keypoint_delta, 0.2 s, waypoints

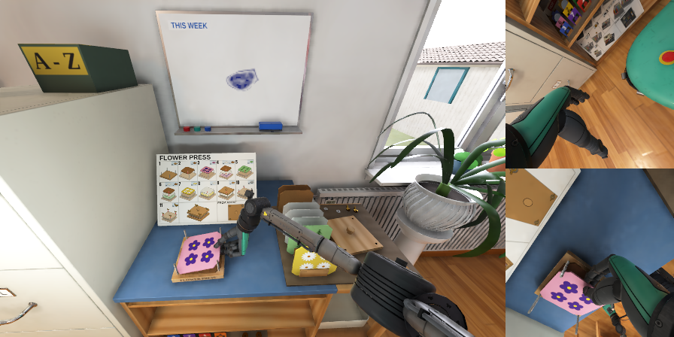R -115 541 407, -89 43 -11, 43 90 3, 0, tips 15 41 124, 23 54 125, 6 54 125, -10 42 56, -22 42 51. L -375 937 -91, -17 92 -35, 7 -34 -94, 96, tips 15 12 123, 21 -106 124, 4 -106 125, -13 -107 122, -28 -104 102. Base. Head -3 26. Camera 1393, 0 50 87, 100 0 0

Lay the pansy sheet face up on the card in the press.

R502505500498498500502506500t502512495i499493497m500494497r500500500l501499500 L500500499500500501500499502t500500500 B500500500
